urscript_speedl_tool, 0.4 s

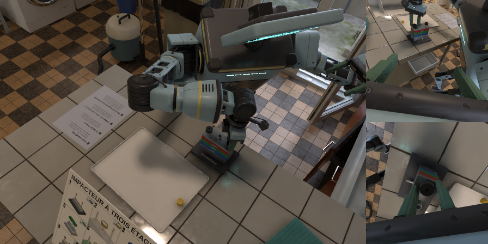R 224 821 568, 0 100 -1, -3 -1 -100, 34. L 608 664 744, -87 45 -19, -20 3 98, 110. Base. Camera 950, 5 78 62, 100 -6 0

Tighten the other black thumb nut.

speedl(in_tool([-0.001, -0.001, 0.000, -0.01, -0.01, -2.08]), a=5) # right
rq_move(175) # right
speedl(in_tool([0.000, 0.000, 0.000, 0.00, 0.00, 0.00]), a=5) # left
rq_move(0) # left
set_base([0.000, 0.000, 0.000])
